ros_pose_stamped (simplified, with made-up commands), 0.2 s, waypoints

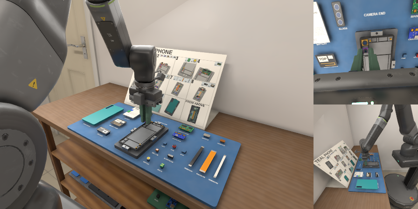R 527 80 52, 0 0 -100, -10 -99 0, 11. Camera 44 -223 384, 80 43 -43, 48 -88 1
pose: {position: {x: 0.5271, y: 0.0796, z: 0.0520}, orientation: {x: 0.999, y: -0.050, z: 0.001, w: 0.002}}
gripper: {position: 0.0111}

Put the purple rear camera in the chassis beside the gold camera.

pose: {position: {x: 0.5271, y: 0.0796, z: 0.0440}, orientation: {x: 0.999, y: -0.047, z: -0.002, w: -0.001}}
gripper: {position: 0.0090}
